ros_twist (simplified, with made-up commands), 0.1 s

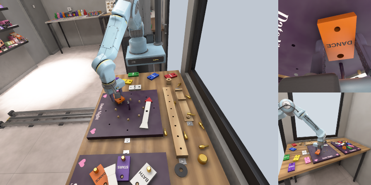R 653 -139 31, -1 0 -100, -69 73 0, 43. Base. Camera 1169 35 471, -78 -6 -62, 1 99 -10

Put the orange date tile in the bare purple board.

twist: {linear: {x: 0.000, y: -0.001, z: -0.040}, angular: {x: -0.02, y: -0.04, z: -0.05}}
gripper: {position: 0.038}
cmd_vel: {linear: {x: 0.000, y: 0.000}, angular: {z: 0.00}}
